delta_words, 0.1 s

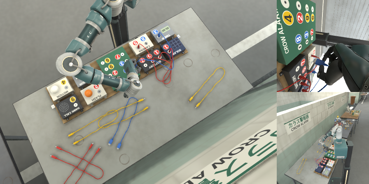R -9 1045 426, 52 60 61, -76 -1 65, 6, tips 19 32 107, 18 60 109, 6 45 63, -10 43 55, -22 42 51. Base. Camera 1187, 0 97 24, 100 0 0

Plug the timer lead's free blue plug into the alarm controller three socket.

R right 1 close 6t500508495i502491495m500500501r500500500l500500500 B508522434
